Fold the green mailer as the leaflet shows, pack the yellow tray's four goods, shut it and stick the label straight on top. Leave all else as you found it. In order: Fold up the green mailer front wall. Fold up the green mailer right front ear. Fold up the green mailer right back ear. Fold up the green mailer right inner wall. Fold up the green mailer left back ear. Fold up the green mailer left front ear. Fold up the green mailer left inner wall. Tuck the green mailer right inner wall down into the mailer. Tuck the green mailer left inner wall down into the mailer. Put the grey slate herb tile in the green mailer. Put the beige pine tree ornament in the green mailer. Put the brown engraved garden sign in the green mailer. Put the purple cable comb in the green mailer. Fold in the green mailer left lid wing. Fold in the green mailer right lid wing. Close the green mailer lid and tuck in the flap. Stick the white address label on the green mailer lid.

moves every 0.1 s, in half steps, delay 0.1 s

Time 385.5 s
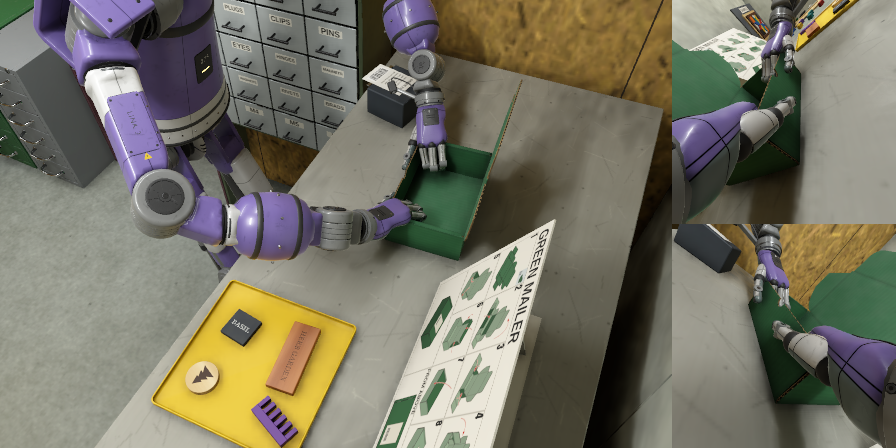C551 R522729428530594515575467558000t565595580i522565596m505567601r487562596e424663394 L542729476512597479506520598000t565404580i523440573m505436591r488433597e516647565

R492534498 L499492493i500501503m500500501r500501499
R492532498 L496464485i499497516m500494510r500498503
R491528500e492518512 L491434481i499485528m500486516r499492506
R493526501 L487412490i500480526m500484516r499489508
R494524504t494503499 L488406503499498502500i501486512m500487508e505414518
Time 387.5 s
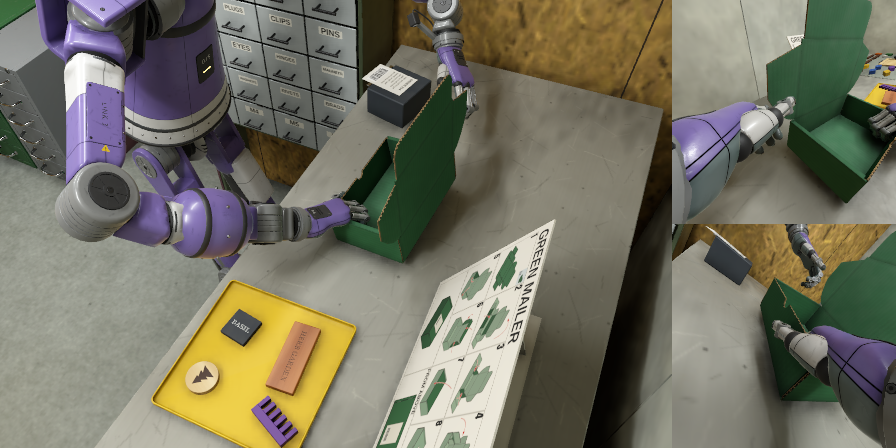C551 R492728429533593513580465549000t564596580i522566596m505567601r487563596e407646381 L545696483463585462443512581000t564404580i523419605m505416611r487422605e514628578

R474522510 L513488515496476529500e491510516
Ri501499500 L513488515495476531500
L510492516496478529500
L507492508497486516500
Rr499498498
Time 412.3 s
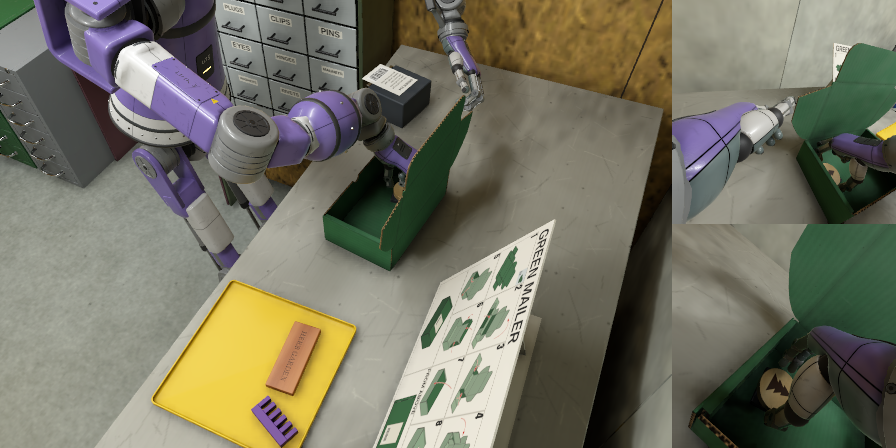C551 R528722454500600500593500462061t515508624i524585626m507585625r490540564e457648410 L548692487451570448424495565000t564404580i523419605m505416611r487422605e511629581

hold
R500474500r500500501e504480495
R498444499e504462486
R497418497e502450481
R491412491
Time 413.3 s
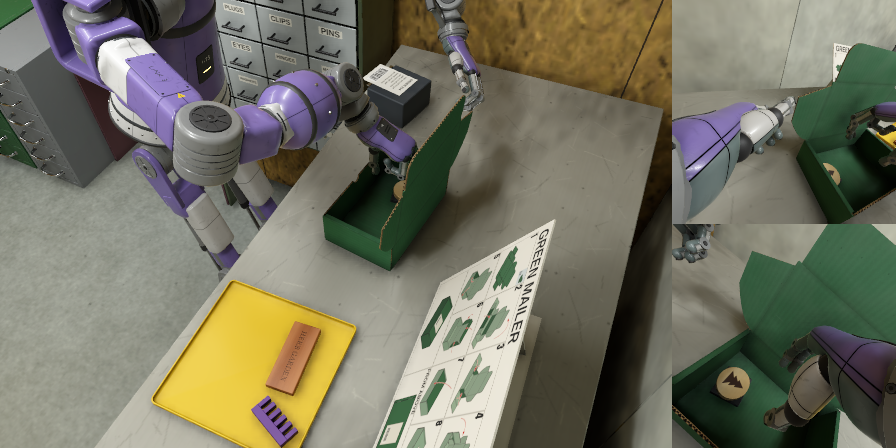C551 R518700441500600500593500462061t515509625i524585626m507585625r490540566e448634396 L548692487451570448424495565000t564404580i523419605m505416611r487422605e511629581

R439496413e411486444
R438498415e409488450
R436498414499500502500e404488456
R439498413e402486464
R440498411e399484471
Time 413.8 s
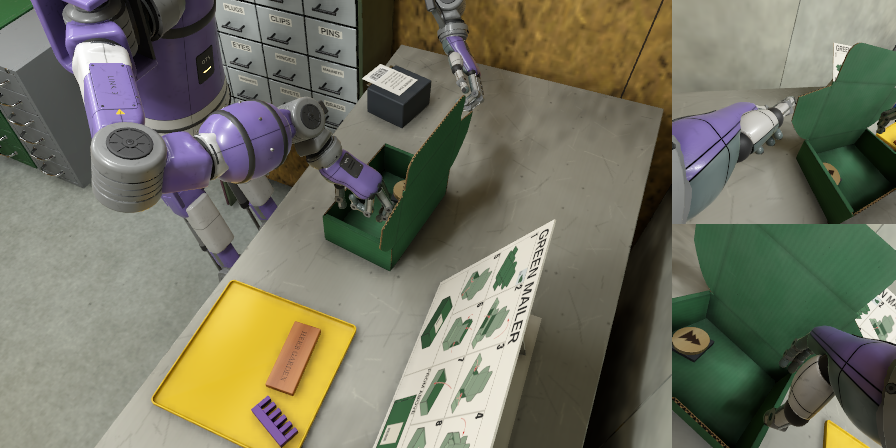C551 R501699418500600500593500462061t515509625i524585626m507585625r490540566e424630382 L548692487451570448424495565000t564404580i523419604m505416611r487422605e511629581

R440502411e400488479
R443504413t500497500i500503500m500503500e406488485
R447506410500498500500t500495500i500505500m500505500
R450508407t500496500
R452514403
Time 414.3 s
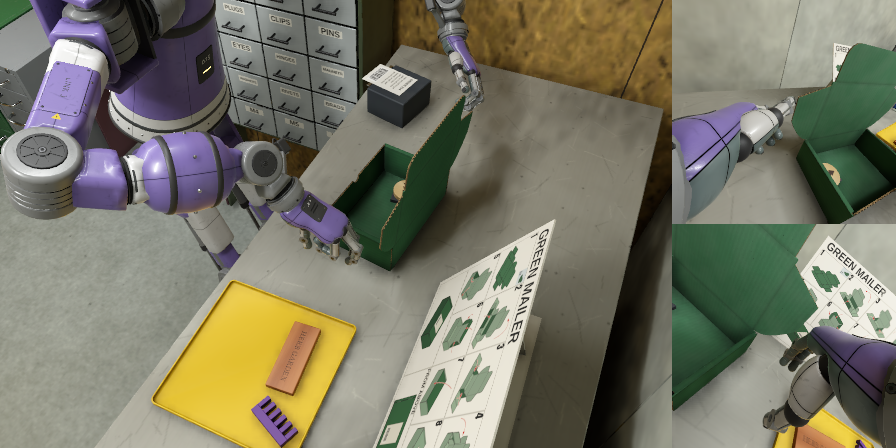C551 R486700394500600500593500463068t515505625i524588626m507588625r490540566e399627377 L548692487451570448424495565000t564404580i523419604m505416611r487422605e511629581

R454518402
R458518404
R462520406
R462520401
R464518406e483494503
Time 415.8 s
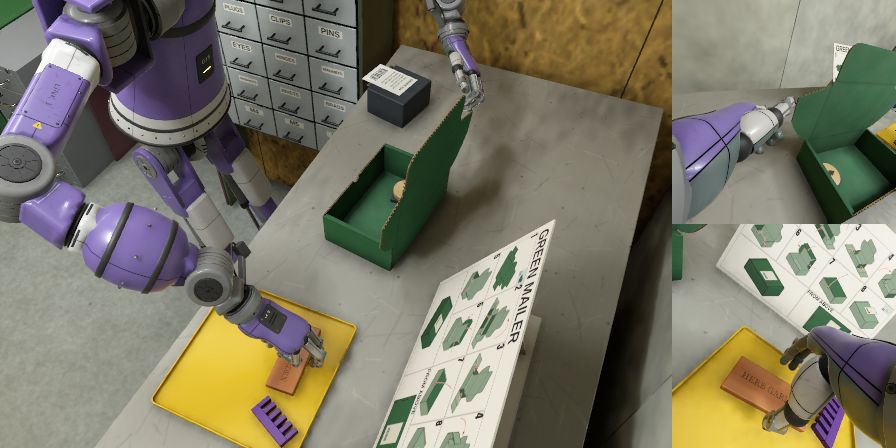C551 R471720358500600500593500462070t515504625i524590626m507589625r490540566e386630378 L548692487451570448424495565000t564404580i523419604m505416611r487422605e511629581

R500526500
hold
hold
Rt500502500i500498500m500497500
Rt500508500i500492500m500492500
Rt500512500i500489500m500488500
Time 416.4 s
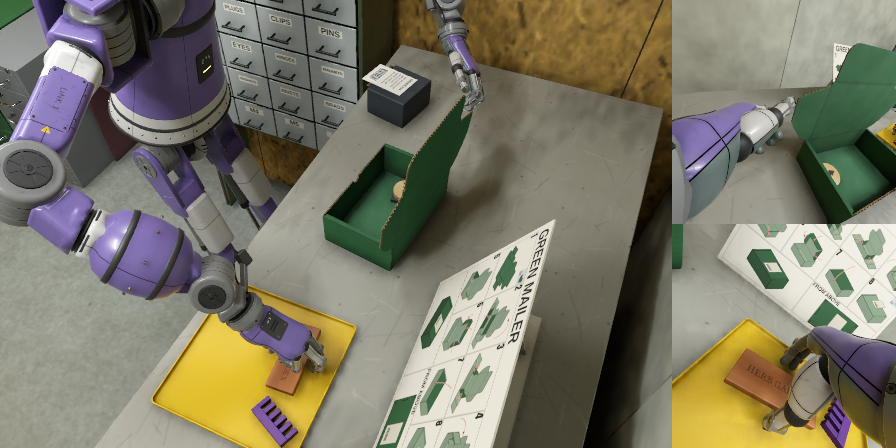C551 R471725358500600500593500462069t515505625i524589626m507589625r490540566e388633378 L548692487451570448424495565000t564404580i523419605m505416611r487422605e511629581

Rt500511500i500489500m500488500
Rt500510500i500494500m500495500
Rt500497500i500495500m499500500
Rt500503499i500498499m499497499
Rt501509498i500496499m500494498r500500497
R500498500t501516498i499495499m500493498
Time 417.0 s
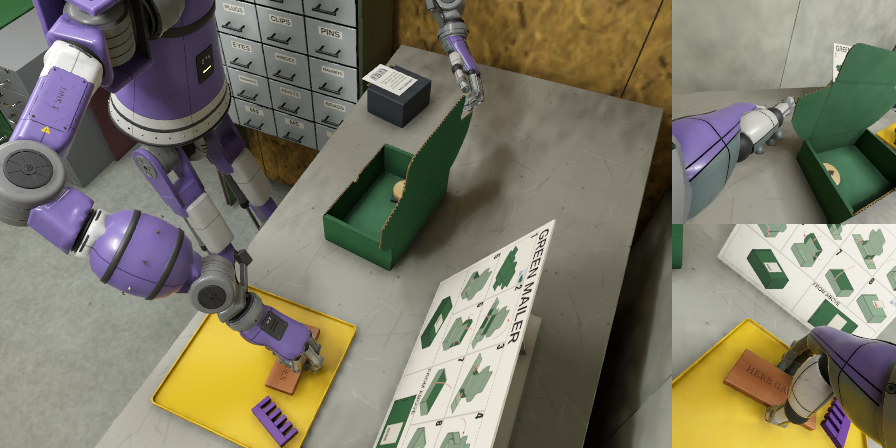C551 R471725358500600500593500462050t515512625i524577626m506578625r490540566e388633378 L548692487451570448424495565000t564404580i523419604m505416611r487422605e511629581

R500480500r500500497
R500456500t501515498i499492499m500492498r500500497
R500432500r500500497
R502422501r500500497
R500446500
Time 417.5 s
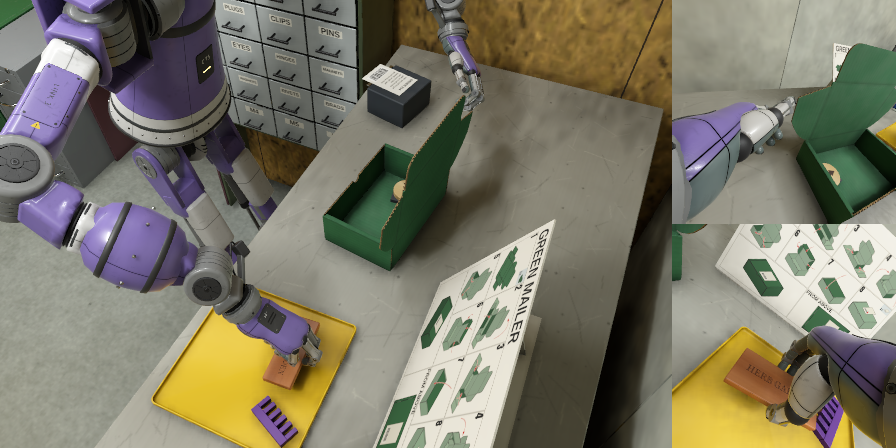C551 R471717358500600500593500462047t515515624i523577625m506577625r490540561e385630378 L548692487451570448424495565000t564404580i523419605m505416611r487422605e511629581

R500480500t500515498m500492499r500501497
hold
hold
R515488540500504500500r500501498e505492498
R531476578500508500500
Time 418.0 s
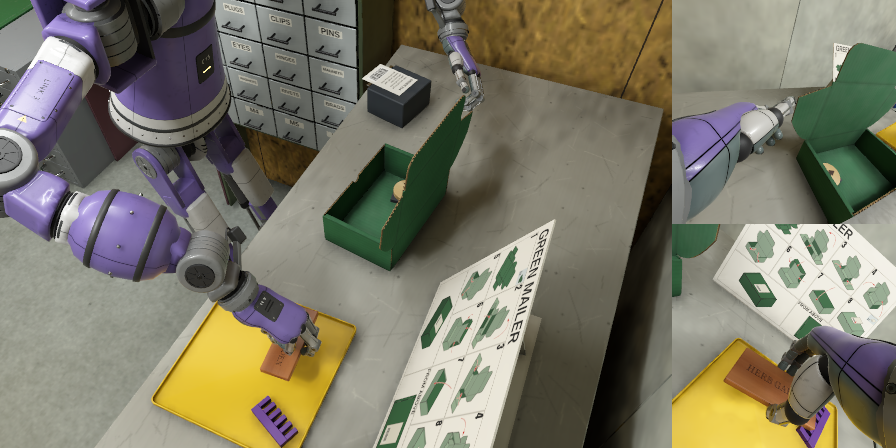C551 R471710358500600500593500462047t515514624i524577625m507577625r490541557e382628379 L548692487451570448424495565000t564404580i523419605m505416611r487422605e511629581

R539468597500508500500
R539470597500508500500
R538474594500508500500
R540476595500508500500
R543478594500508500500e570498497
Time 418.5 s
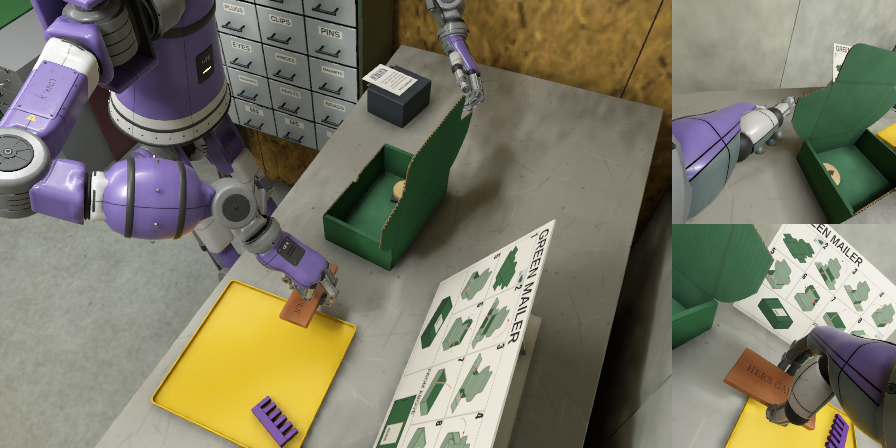C551 R480703381500600500590500456047t515514624i524576625m507577625r490542556e388627378 L548692487451570448424495565000t564404580i523419605m505416611r487422605e511629581

R547482594502508501500e586496500
R553486592502506501500
R555492591500504500500
R559496588500504500500
R561502587e606510528
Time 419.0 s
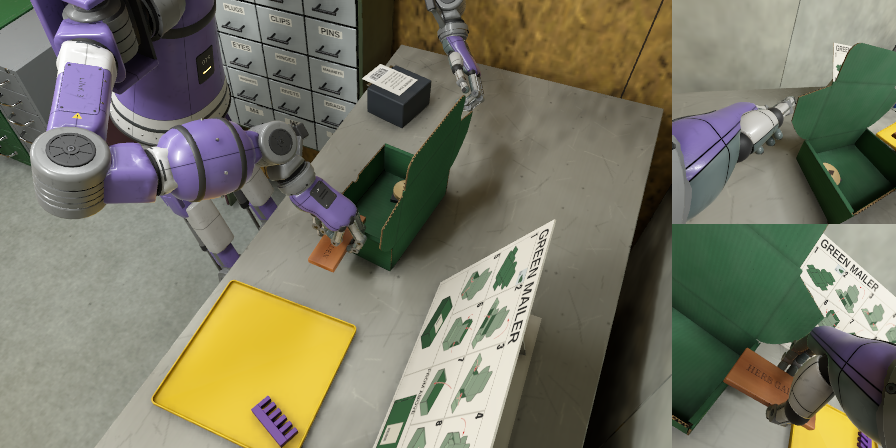C551 R493698405500600500587500450047t515514624i524576625m507577625r490542556e410628378 L548692487451570448424495565000t564404580i523419605m505416611r487422605e511629582

R561504583500502500500e602508536
R563506584500502500500e601512544
R559522578500504500500e590524548
R554542571e580534552
R532568541e546546539
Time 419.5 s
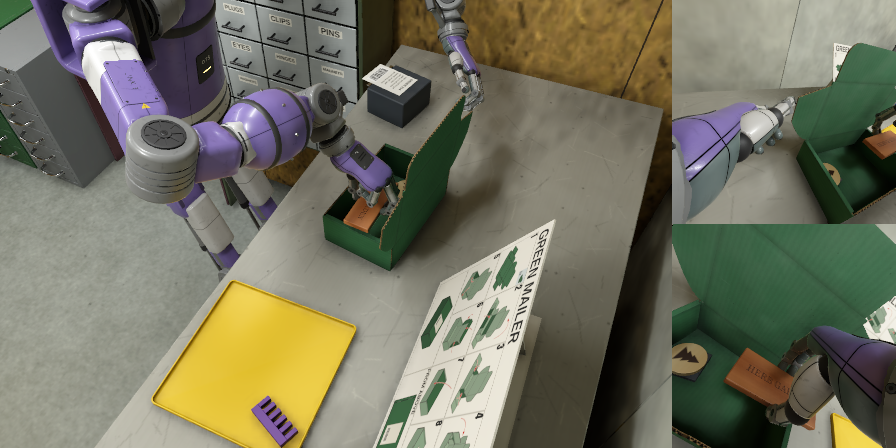C551 R509701427500600500585500447047t515514624i524576625m507577625r490542556e437632388 L548692487451570448424495565000t564404580i523419604m505416611r487422605e511629581

R513586515e519552526
R502580501e506546516
R499566497t502515498i500493499m499492498r500501500e501536512
R501550498
R500538500t501511499i500495500m499494499
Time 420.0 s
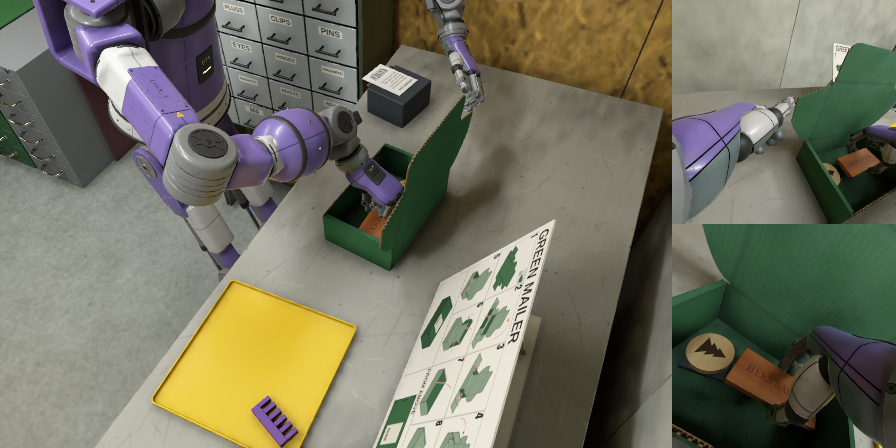C551 R514719432500600500585500447047t515514624i524576625m506577625r490542556e443643395 L548692487451570448424495565000t564404580i523419604m505416611r487422605e511629581

R498524499t500504500i500498500m500498500
Rt499500500i499500500m501501500r500499500
Rt499499500i500501500m501501500
Rt499499500i500502500m500502500
Rt500498500i500503500m500503500
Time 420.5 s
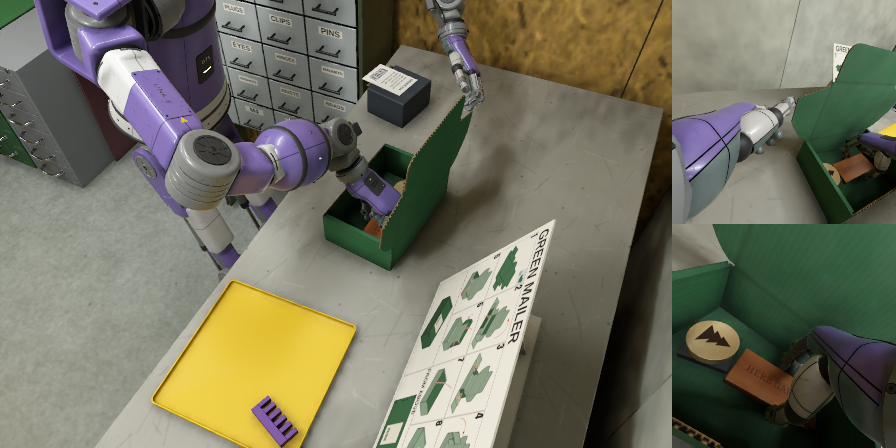C551 R514725432500600500585500447050t515513624i524578625m507578626r490542556e443647396 L548692487451570448424495565000t564404580i523419605m505416611r487422605e511629582

Rt500496500i500505500m500505500r500499502
Rt500497500r500499505
Rt500499500r500498506
Rr500499506
Rr500500505
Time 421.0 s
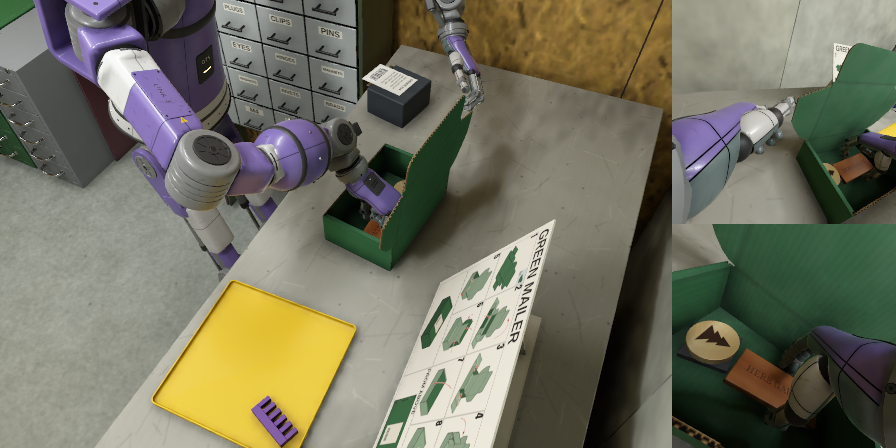C551 R514725432500600500585500447059t515509624i524583625m507583626r490541560e443647396 L548692487451570448424495565000t564404580i523419605m505416611r487422605e511629582

hold
Rr500500502
hold
hold
R500472500
R500442500
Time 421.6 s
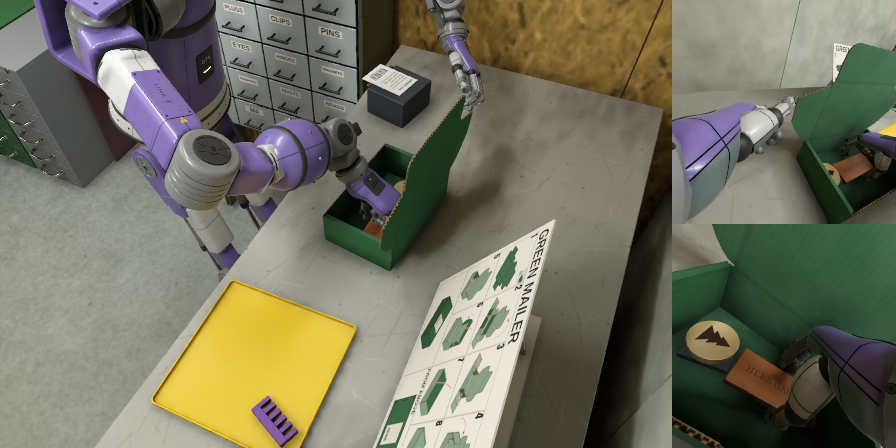C551 R514725432500600500585500447059t515510624i524583625m507583626r490540566e443647396 L548692487451570448424495565000t564404580i523419604m505416611r487422605e511629582

R500414500e499448484
R495406498499502502500e497442483
R484414482499510502500e484450477
R468438464502516501500e470466473
R456464443500526500500e456478467
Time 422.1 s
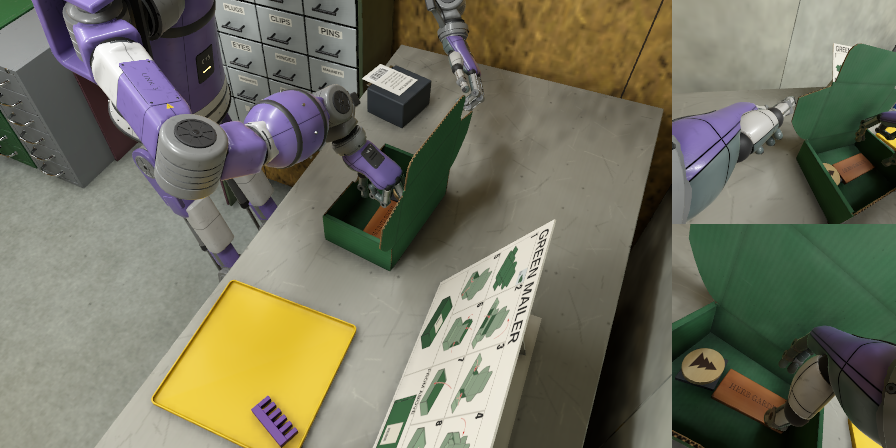C551 R512704431500600500583500445059t515510624i524583625m507583626r490540566e441635391 L548692487451570448424495565000t564404580i523419605m505416611r487422605e511629581

R444482424500534500500e445488466
R439494417499538502500e440494468
R438496415499538502500e434494470
R439498413499538502500e434492472
R440500409500538500500t500501500m500499500e432494476
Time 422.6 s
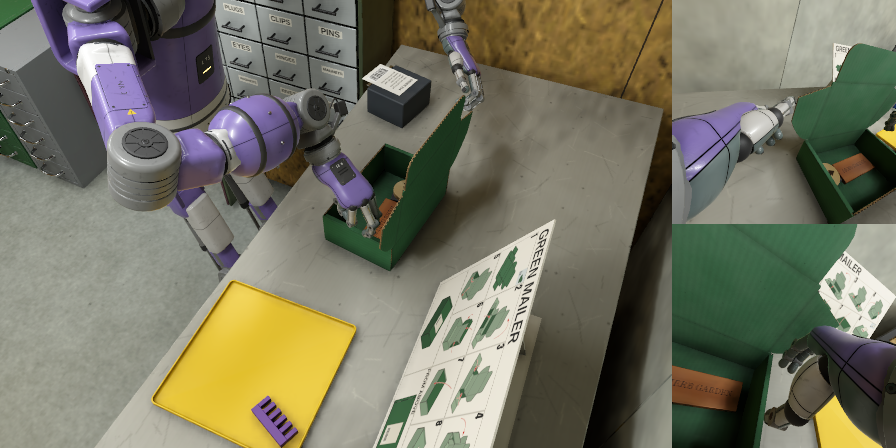C551 R498699412500600500564500423059t515510624i524583625m507583626r490540566e427632383 L548692487451570448424496565000t564404580i523419605m505416611r487422605e511629581

R446502412500536500500e438496481
R455502420500536500500e450496488
R464504429499538502500
R474504437499538502500
R477508444499538502500
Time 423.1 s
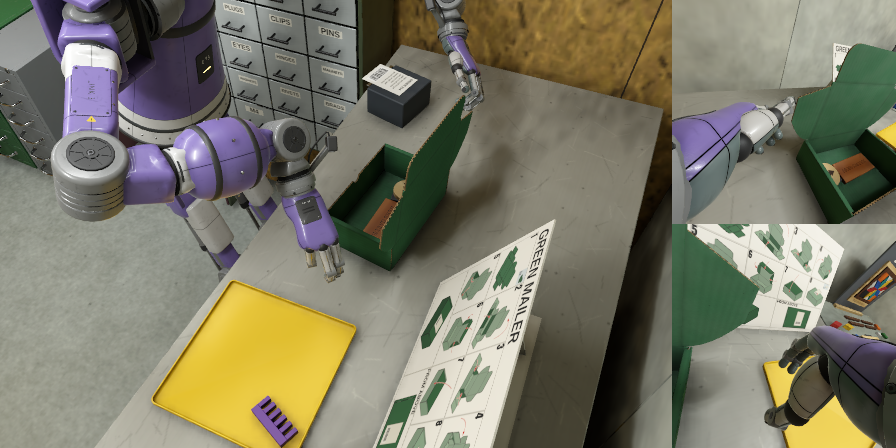C551 R485699391501600500534500406058t515510624i524583625m507583626r490540566e412631379 L548692487451570448424496565000t564404580i523419604m505416611r487422605e511629581

R478506442500538500500
R477506439500538500500
R477506435500536500500
R477508435499536502500e496496498
R477508435497538501500
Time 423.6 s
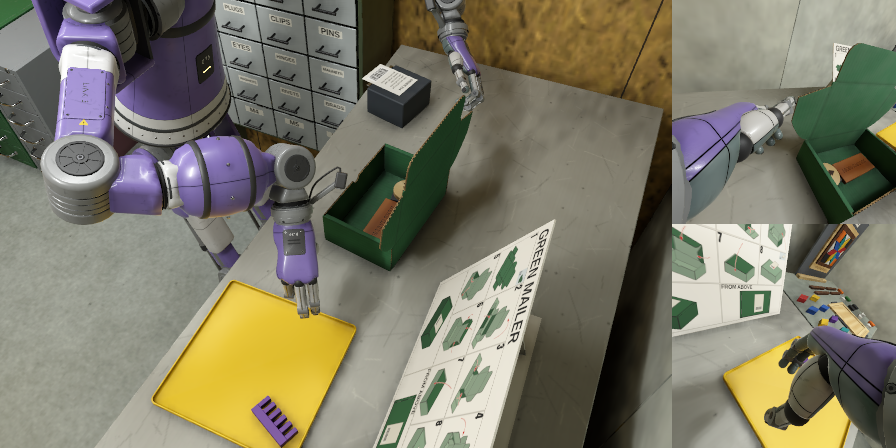C551 R478701375500600501500501400058t515510624i524583625m507583626r490540566e409632378 L548692487451570448424495565000t564404580i523419604m505416611r487422605e511629581

R480508434498538499500
R478508433500538500500
R477508435500538500500
R479508435500536500500
R480508434498536499500
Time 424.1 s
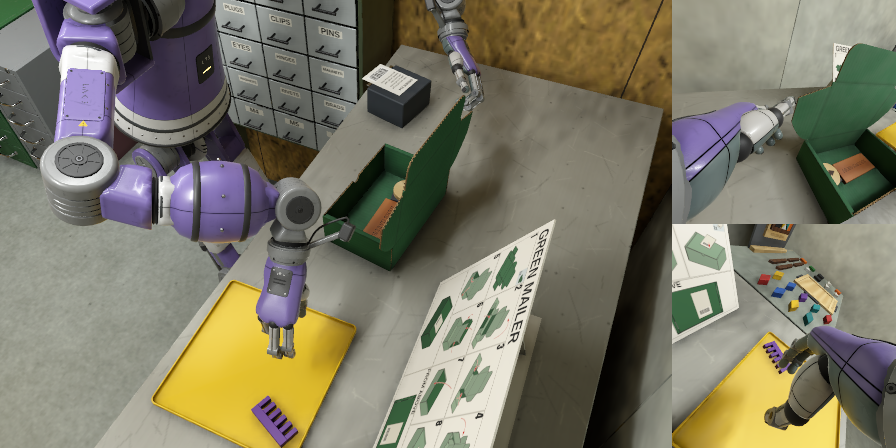C551 R472703357500600501466501406058t515510624i524583625m507583626r490540566e409633378 L548692487451570448424496565000t564404580i523419604m505416611r487422605e511629581

R480506434498538499500e518502504
R477508435499538502500e524502505
R479508435499536502500e528506506
R477508435500538500500e532510508
R479506435498536499500
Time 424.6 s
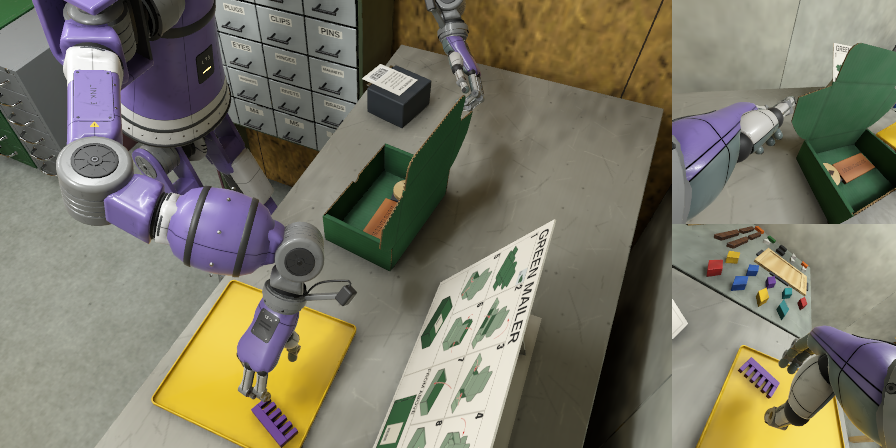C551 R467706340500600501437500423058t515510624i524583625m507583626r490540566e414634379 L548692487451570448424495565000t564404580i523419605m505416611r487422605e511629581

R488504459498522499500
hold
hold
R500500500
R498506499
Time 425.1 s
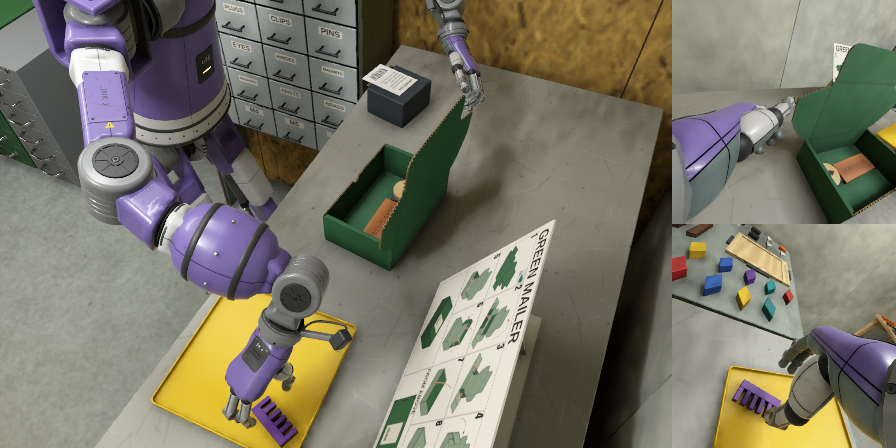C551 R464706331501600500424501435058t515510624i524583625m507583626r490540566e419636381 L548692487451570448424495565000t564404580i523419604m505416611r487422605e511629581

R499534497
R500562496
R501568498
R501554498
R498546499
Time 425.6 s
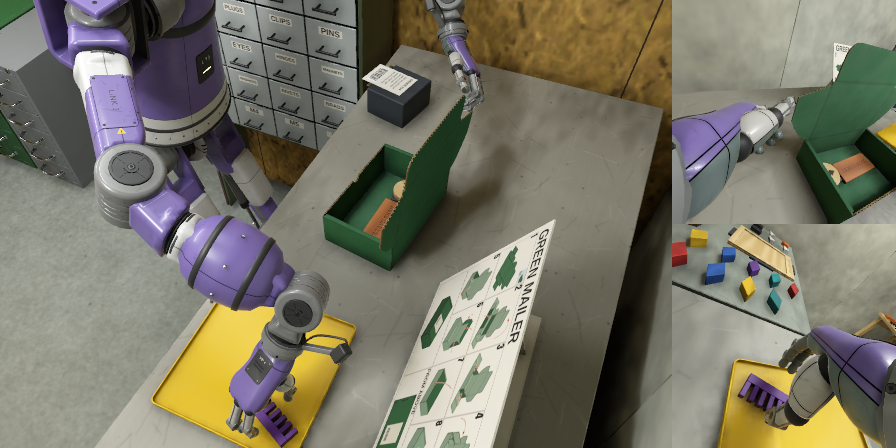C551 R464717330500600500424501435058t515510624i524583625m507583626r490540566e422641383 L548692487451570448424495565000t564404580i523419605m505416611r487422605e511629581

R500540500
R500524500
R500510500
hold
Rt500503500i500497500m500497500
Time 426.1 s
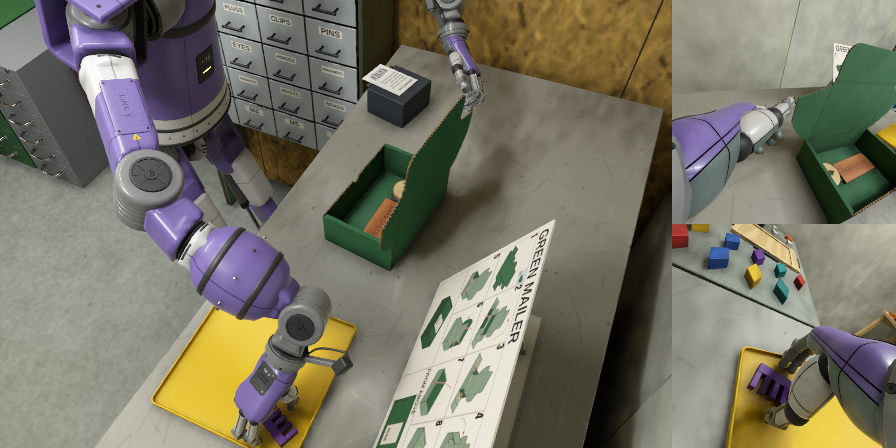C551 R464725330500600500424501435058t515510624i524583625m507583626r490540566e425646385 L548692487451570448424495565000t564404580i523419604m505416611r487422605e511629581

Rt500508500i500492500m500491500
Rt500512500i500488500m500488500
Rt500511500i500488500m500487500
Rt500510500i500494500m500494500
Rt500499500i500494500
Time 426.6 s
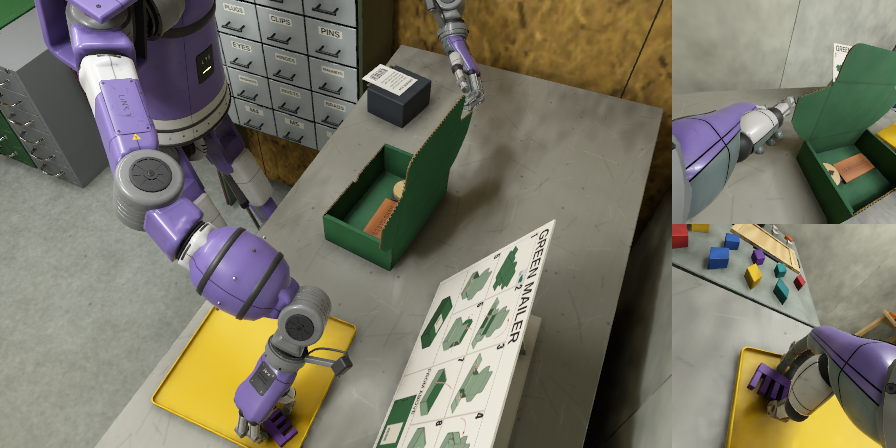C551 R463725330500600500424500435035t515521625i524571626m507570626r490540566e425646385 L548692487451570448424495565000t564404580i523419605m505416611r487422605e511629581

Rt500503499i499498500m500497499
Rt501509498i499495499m499494498r500500498
R500496500t501516496i499495498m499493497r500500497
R500478500r500500497
R500456500t501516496i499492498m500492497r500500497
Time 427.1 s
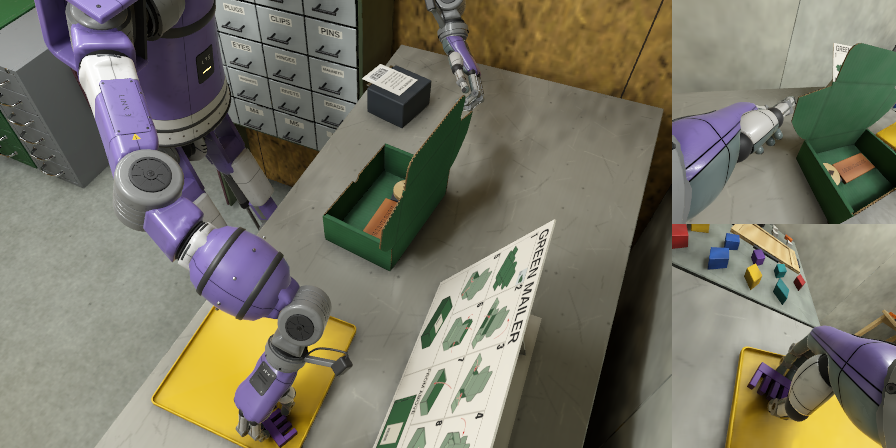C551 R463725330500600500424500435031t515522624i523569626m506568625r490540564e425646385 L548692487451570448424495565000t564404580i523419604m505416611r487422605e511629581

R500434500t501514497r500500497e480460482
R500424500r500500497e480456480
R500446500
Rr500501497
hold
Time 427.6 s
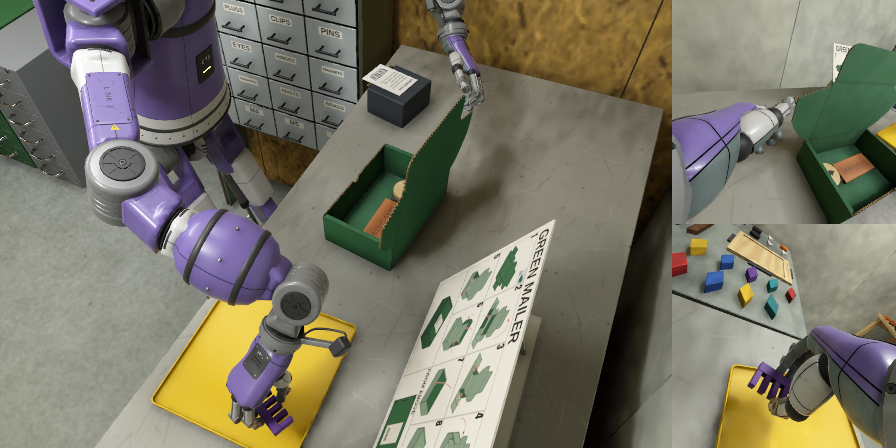C551 R463710330501600500424500435031t515523624i523569625m506568625r490540559e420637381 L548692487451570448424495565000t564404580i523419604m505416611r487422605e511629581

hold
R512496527500484500500t500515497m500492498r500501499
R520490557500468500500
R522486572500462500500
R520488571502462501500t501515497r499501499
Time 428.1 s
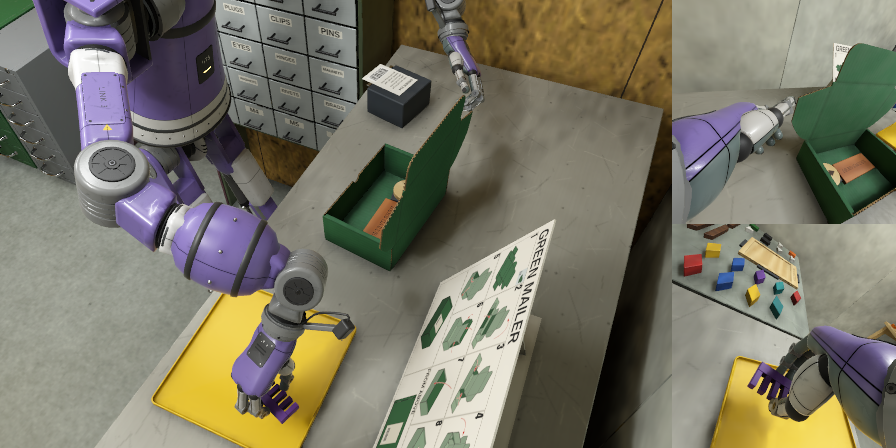C551 R466709336501600500432500427031t515522624i523568625m507568625r490542557e416636380 L548692487451570448424495565000t564404580i523419604m505416611r487422605e511629581

R521488569502462501500
R522488567500462500500e483484494
R523488570500460500500
R521488569502460501500
R521488569502462501500
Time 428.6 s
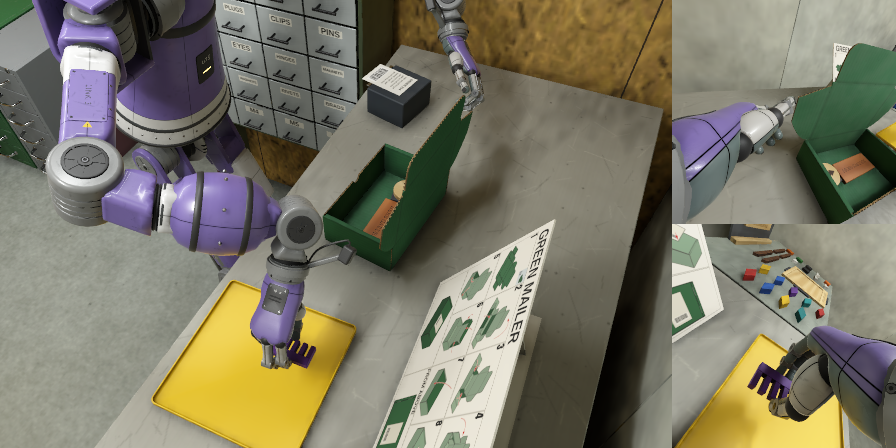C551 R472705354500600499462500407031t515522624i523568625m507568626r489543556e409633378 L548692487451570448424495565000t564404580i523419604m505416611r487422605e511629581

R524488568500462500500
R523486570500460500500
R521488569502462501500e503492499
R521488569502462501500e507488499
R524488568500462500500
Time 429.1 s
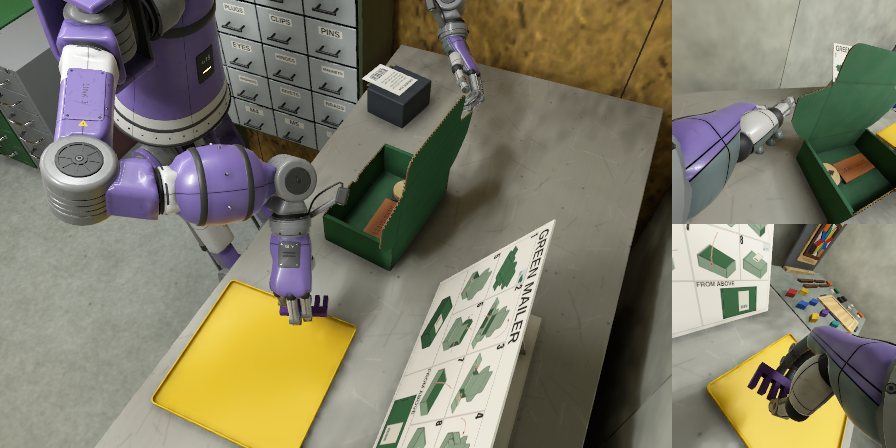C551 R477702373500600500497500400031t515522624i523568625m507568626r489543556e409632378 L548692487451570448424495565000t564404580i523419605m505416611r487422605e511629581

R525488566501460498500
R525492562503460499500
R524492559502460501500
R526494558500462500500
R536494569500464500500e536496508
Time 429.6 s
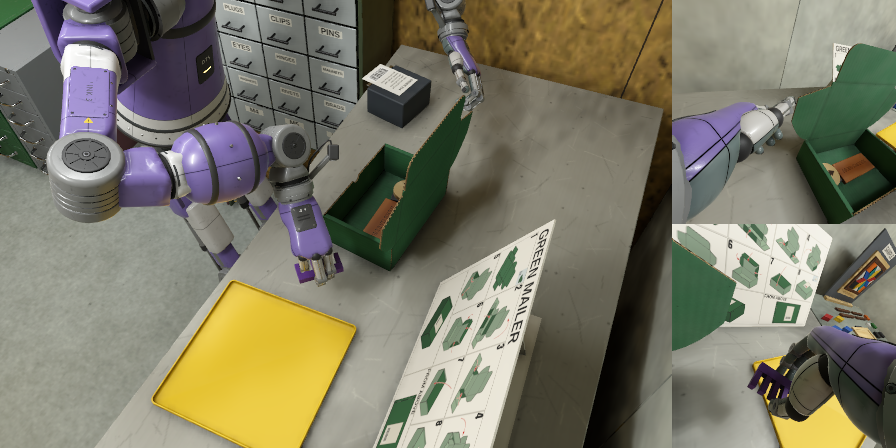C551 R484699390500600500533500406031t515522624i523568625m507568626r489543556e411631378 L548692487451570448424495565000t564404580i523419605m505416611r487422605e511629582

R548496588500462500500e555498514
R559496593500462500500e566502519
R561500594502462501500e570506525
R564502591502462501500e571506528
R564504586501462498500e567504531
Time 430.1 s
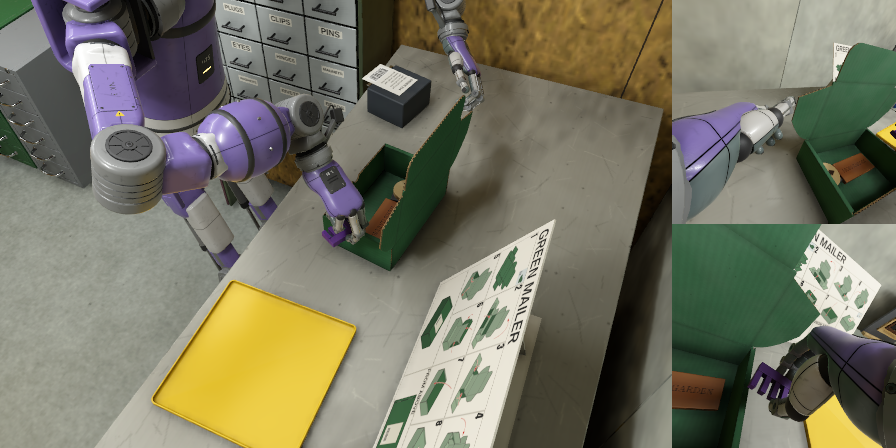C551 R497699411499600500563500422031t515522624i523568625m507568626r489543556e426631382 L548692487451570448424495565000t564404580i523419605m505416611r487422605e511629581

R559508578501462498500e557506530
R553516568501462498500e547508528
R538546551500474500500e536526527
R525578531e529546529
R515584516501498498500e518548524
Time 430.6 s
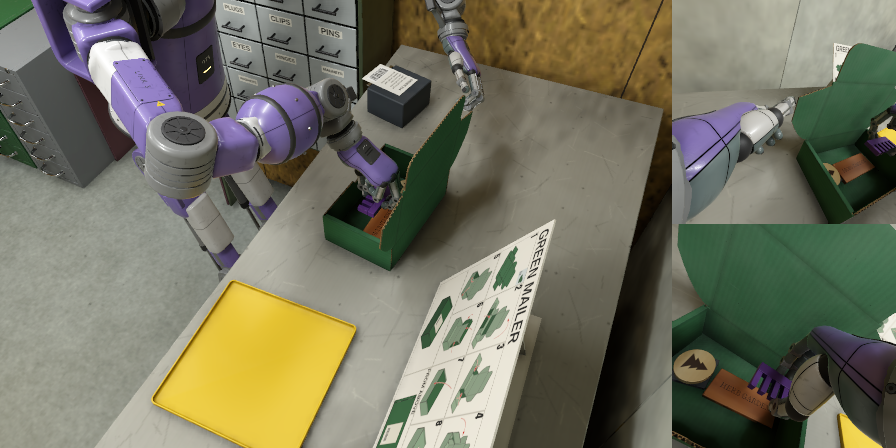C551 R511703430499600500584500446031t515522624i523568625m507568626r489543556e441634390 L548692487451570448424495565000t564404580i523419604m505416611r487422605e511629582

R505572504
R499556497
R499544497t501511498i500495499m499494498
R498526499500500500500t500504500i500498500m500498500
Rt500499500i500501500m500501500
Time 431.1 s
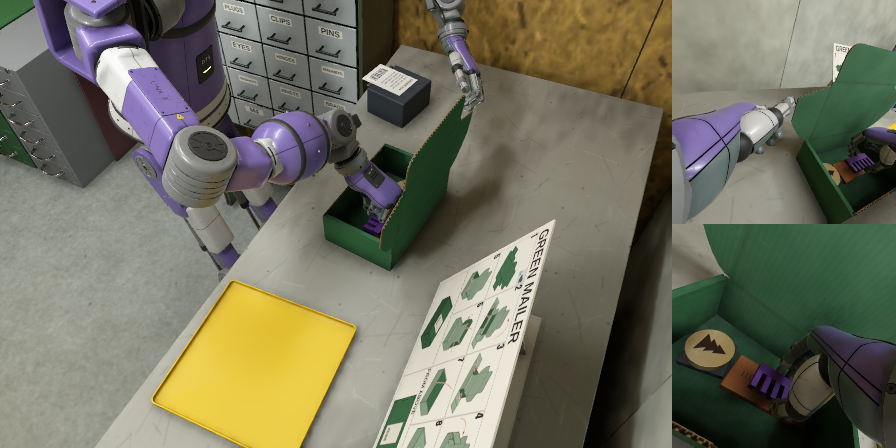C551 R513721432500600500585500447031t515522624i523568625m506568626r489543556e443644395 L548692487451570448424496565000t564404580i523419605m505416611r487422605e511629581

R500500500t500499500i500501500m500501500
Rt500499500i500502500m500502500
Rt500498500i500503500m500502500
Rt500496500i500505500m500506500r500499502
Rt500497500i500505500r500499505
